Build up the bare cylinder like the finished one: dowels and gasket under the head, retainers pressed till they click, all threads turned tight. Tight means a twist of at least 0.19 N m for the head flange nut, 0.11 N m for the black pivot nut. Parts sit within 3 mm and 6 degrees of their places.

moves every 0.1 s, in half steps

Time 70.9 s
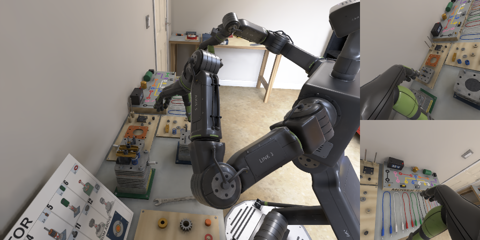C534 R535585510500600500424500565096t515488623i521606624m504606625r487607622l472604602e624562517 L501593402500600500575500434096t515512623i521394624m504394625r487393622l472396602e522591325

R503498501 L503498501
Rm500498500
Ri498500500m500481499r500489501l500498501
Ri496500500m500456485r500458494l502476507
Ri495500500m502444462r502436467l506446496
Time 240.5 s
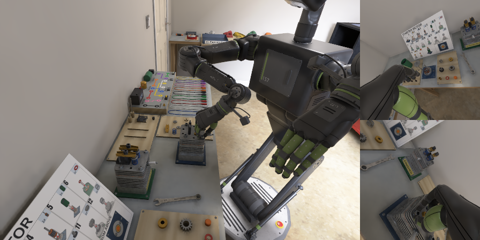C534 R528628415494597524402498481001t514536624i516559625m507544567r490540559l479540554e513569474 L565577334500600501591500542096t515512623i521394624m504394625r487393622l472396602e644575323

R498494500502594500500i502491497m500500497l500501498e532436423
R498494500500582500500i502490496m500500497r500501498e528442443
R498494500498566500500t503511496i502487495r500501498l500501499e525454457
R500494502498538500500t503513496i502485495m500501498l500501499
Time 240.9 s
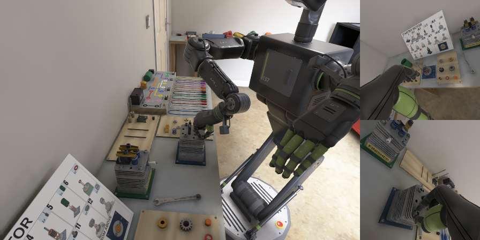C534 R527628415508597524407498536000t515536624i516560625m507544564r490541557l478541552e519557462 L565577334500600501591500542096t515512623i521394624m504394625r487393622l472396602e644575323

Rr499501499e506490492
Rr499501499
hold
R502496500500498500500t501510497i501489496
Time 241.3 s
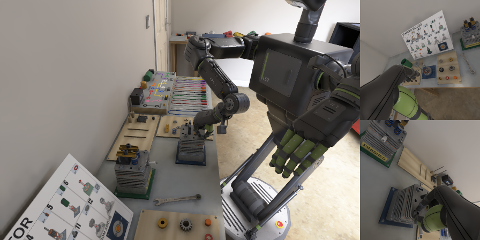C534 R528628415508597523408499538001t515537624i516560626m507545563r490542556l478542551e520556461 L565577334500600501591500542096t515512623i521394624m504394625r487393622l472396602e644575323

R500498502500494500500t500503499i500496499e504494494
R502498502500486500500t500499500i500501500e502484500
R502498502500464500500t500497500i500503500
R504498504500442500500t500496500i500503500
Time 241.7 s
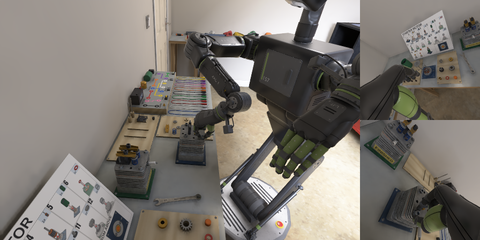C534 R528628414503597525402498519004t515535624i516562626m507545563r490542556l478542551e520553461 L565577334500600501591500542096t515512623i521394624m504394625r487393622l472396602e644575323

R504498504500418500500e487466534
R504498506500400500500
R504498506500394500500t500498500m500499503r500498502l500499502
R504498508500390500500m500499504r500499503l501498503e467496591
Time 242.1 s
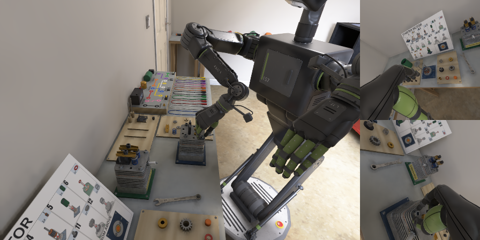C534 R528628415485597521415498447008t515531624i515564626m507545564r490541557l478541552e516546472 L565577334500600501591500542096t515512623i521394624m504394625r487393622l472396602e643575323

R504498508500390500500m500499508r500499507l501498506e464508613
R502500508498390500500m499500505r500499506l500499504e478500613
R500500508498392500500e489486608
R500498506500396498500m500500502r500499503l500500502e501470588
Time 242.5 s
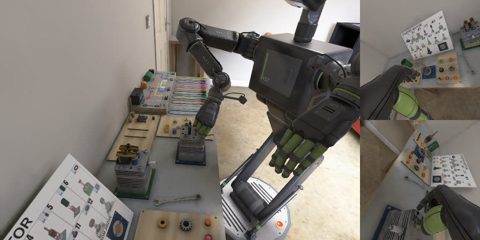C534 R528628416474596503481498402008t515531624i516564626m506544570r490540563l478540557e511545495 L565577335500600501591500542096t515512623i521394624m504394625r487393622l472396602e644575323

R498498506500408498500m500500502r500500502
R496498504498424498500m500500502r500500502
R496496502498456500500m500500502l501500501
R498496502498486500500m500500502
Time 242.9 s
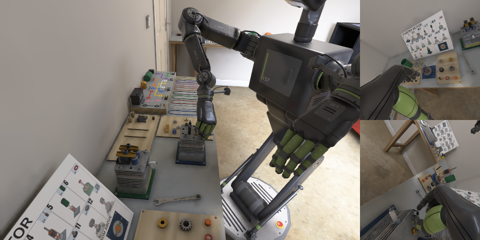C534 R528628415475596491527498404008t515531624i516564626m506544572r490540566l479540559e513537502 L565577334500600501591500542096t515512623i521394624m504394625r487393622l472396602e644575323

R500498502m500500502
Rl500500501
Rt500504500i500494500m500500501
R500500502500508500500
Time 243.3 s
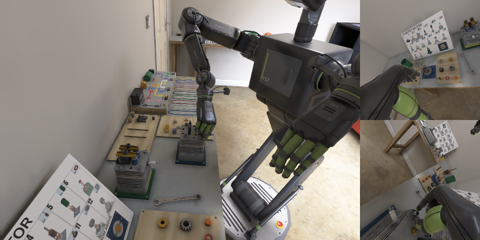C534 R527628415475596491526498404005t515532624i515561626m506544574r490540566l478540559e513537502 L565577334500600501591500542096t515512623i521394624m504394625r487393622l472396602e644575323

R500500502502516498500t500502500i500497499
R502500504500514498500t501504499i501494498
R502500504500508500500t501509497i502490496m500500497r500501498l501500498
R502498504500526500500t502513496i503485495r500500497e496516494
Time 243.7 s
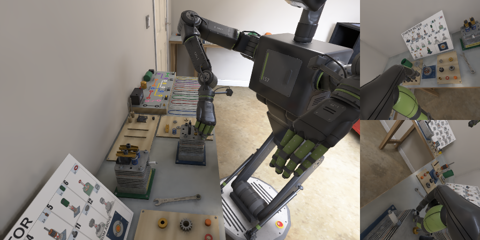C534 R527628415475597494516498401001t515535624i516559625m506544573r490540565l479540559e513540503 L565577334500600501591500542096t515512623i521394624m504394625r487393622l472396602e644575323

R502498502500552500500t501512496m500500497l501500497
R502498500500578500500m500500497r500500497
R502498498500598500500m500500497r500500497l501500498e496538422
R502498498500608502500m500500497l500500498
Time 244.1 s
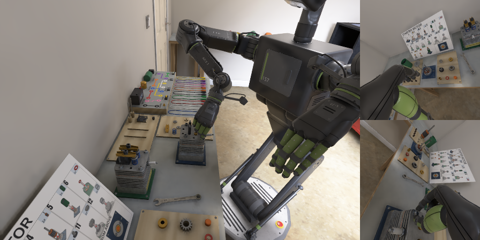C534 R527628415477597509456498410001t514536624i517558625m506544569r490540561l479540556e511547494 L565577335500600501591500542096t515512623i521394624m504394625r487393622l472396602e644575323

R500498498500610502500t502511497i501486495m500500497r500500497l500500498e514524387
R500498498500610500500
R500498498500610500500t503512496m500500497r500501497l500501498e523532407
R498498500502610500500
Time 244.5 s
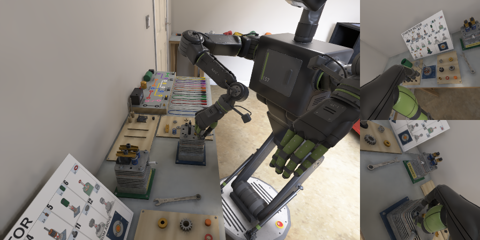C534 R527628415492597523404499472001t514535624i516558625m507544566r490540558l478540553e514554474 L565577334500600501591500542096t515512623i521394624m504394625r487393622l472396602e644575323

R498498502502610500500t504513496i502488496m500500497r500501498l500501498e530514427
R500498502502596500500e534484435
R500496500500576502500
R500496500500546502500i502487495m500501499r500501499l500501499
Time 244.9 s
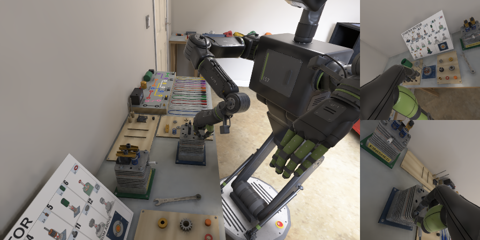C534 R527628415508597524407499536001t515536624i516559626m507544564r490541557l478541552e520554461 L565577334500600501591500542096t515512623i521394624m504394625r487393622l472396602e644575323

R500498502500516500500
Rt502511496r500501499
hold
Rr499502499
hold
R502496502500498500500t501507498i501493498r500501500
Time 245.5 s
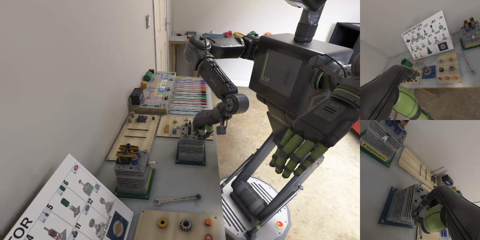C534 R527628415508597524408499538001t515536624i516558625m507545563r490543556l478542551e520555461 L565577334500600501591500542096t515512623i521394624m504394625r487393622l472396602e644575323

R502498502500492500500t500501500i500499500r501499500
R502498500498478500500t500498500i500502500e502476502
R504498502498456500500t500496500i500503500r500499500
R504498504500432500500e495466520
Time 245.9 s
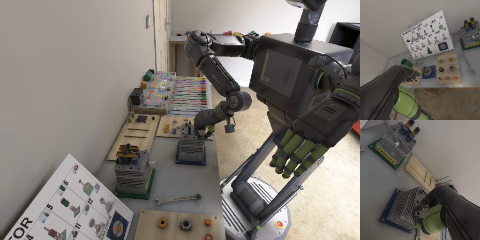C534 R528628415502597525401499514006t515533624i516562626m507545563r491542556l478542551e520552462 L565577334500600501591500542096t515512623i521394624m504394625r487393622l472396602e644575323

R504498506500410500500e485474538
R504496506500396500500
R504498506500390500500m500498503r500499502l501498502
R504498508500390500500m500499505l500498504
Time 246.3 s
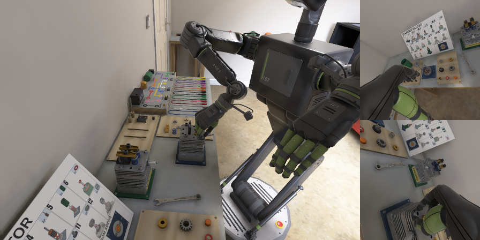C534 R528628415483597519420498440007t515532624i516562626m507544564r490541557l478541552e516546473 L565577334500600501591500542096t515512623i521394624m504394625r487393622l472396602e644575323

R504498508500390500500m500499504r500499506l500499503
R502498508498392500500t500499501i499501500m500500507r500499504l500499502
R500498506498394498500l501499505e493480600
R498498506500398498500m499500505r500500502l501499504
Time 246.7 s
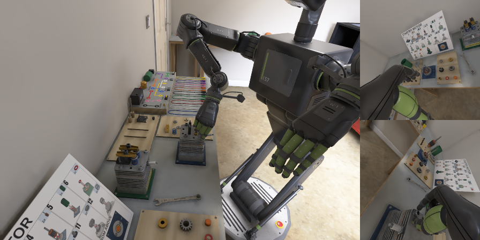C534 R528628416474597502489499401008t514530625i515564626m507543572r491540562l479539557e512542495 L565577335500600501591500542096t515512623i521394624m504394625r487393622l472396602e644575323

R498498506498414500500r500500502l501500504e515452534
R498498504498436500500m500500502r500500502
R498496502500468498500r500500502l500500501
R498496500500492498500m500500501r500500502
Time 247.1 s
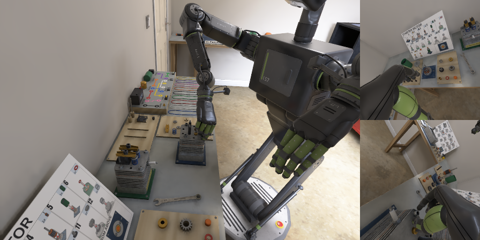C534 R527628416475597491527498404008t514530625i515564626m507543574r491540564l479539559e515532499 L565577334500600501591500542096t515512623i521394624m504394625r487393622l472396602e644575323

hold
Rr500500502
hold
Rt501505500i501495500
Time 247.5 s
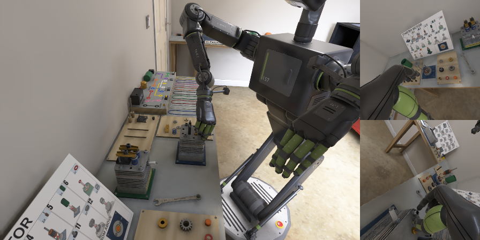C534 R527628416475597491527498404008t515531625i515564626m506543574r491540566l479539559e515532499 L565577334500600501591500542096t515512623i521394624m504394625r487393622l472396602e644575323

R502500502498506500500t501505499i501495499r499500500
R504500502498512500500t500504500i500496500
R504500504500510500500t500504499i500495499
R502498504500506500500t501509497i502490497m500500497r500500498l500500498
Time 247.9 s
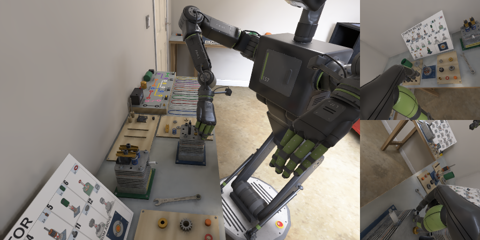C534 R527628416475597493521498402002t515535624i515560626m506543574r490540566l479539559e514535500 L565577334500600501591500542096t515512623i521394624m504394625r487393622l472396602e644575323

R502498502500524500500t502513495i503485494r500500497l501500497
R502500502500548500500t501510496i502488495m500500497
R502500500500576500500t502512496i502487495m500500497r500500497l501501497
R502498500500598500500m500500497r500500497e494542430
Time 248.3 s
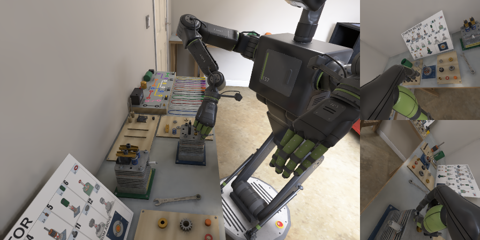C534 R527628415475597504478498403000t514536624i516559625m506544570r490540562l479540556e512543498 L565577334500600501591500542096t515512623i521394624m504394625r487393622l472396602e644575323

R500496498500608500500m500500497l500500498
R500498498500610500500i502486495m500500497r500500497l500500498e513526394
R500496498500612502500t502512496m500500497l500500498
R500496498500612502500e525532401
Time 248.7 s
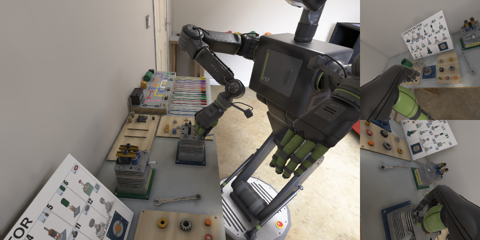C534 R527628415486597520413498451000t514536624i517559625m506544566r490540559l479540553e513549478 L565577334500600501591500542096t515512623i521394624m504394625r487393622l472396602e644575323

R498498498500610500500t503513496m500500497r500501498l500501498
R498498500500610500500e526534431
R498498502502598500500e526512443
R500496500502580500500i501487496m500501498r500501499l500501499e523500457
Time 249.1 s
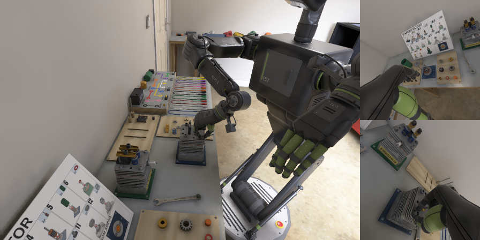C534 R527628415505597524403499524000t515536624i517559625m506544564r490540558l478541552e518555463 L565577334500600501591500542096t515512623i521394624m504394625r487393622l472396602e644575323

R500496500500548500500
R502498502500518500500
Rt503512496r500501499
hold
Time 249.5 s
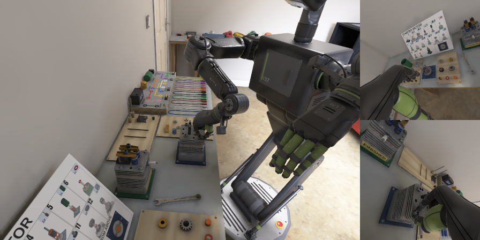C534 R527628415509597523408499539001t515536624i516559626m506545562r490541557l478542551e520555461 L565577334500600501591500542096t515512623i521394624m504394625r487393622l472396602e644575323

Rt502509497i502490496
R502498502498494500500t501504499i501496499
R502498502498488500500t500499500i500501500r500499501e502484500
R502496502500470500500t500497500i500502500
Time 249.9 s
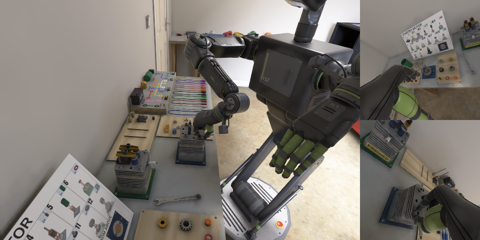C534 R528628415507597524405499532003t515535624i516561626m506545562r490541557l478542551e520554461 L565577334500600501591500542096t515512623i521394624m504394625r487393622l472396602e644575323

R502498502500448500500t500496500i499503500
R502498504500424500500e489470530
R504498506500402502500
R506498506500392502500t500499500m500499504r500500502l500499503
